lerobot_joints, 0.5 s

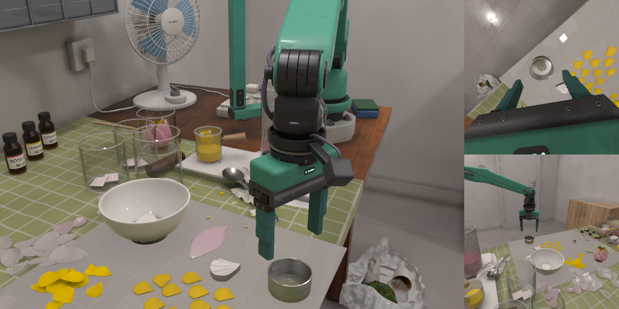R joints 35 56 52 72 -52, 516 -362 89, 0 0 -100, 29 -96 0, 80. Camera 942 -598 426, -86 31 -41, 35 94 -2
{"j1.pos": 35.1, "j2.pos": 55.7, "j3.pos": 52.3, "j4.pos": 71.9, "j5.pos": -52.0, "grip.pos": 73}

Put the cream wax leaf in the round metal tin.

{"j1.pos": 35.1, "j2.pos": 54.8, "j3.pos": 51.0, "j4.pos": 74.2, "j5.pos": -52.0, "grip.pos": 73}
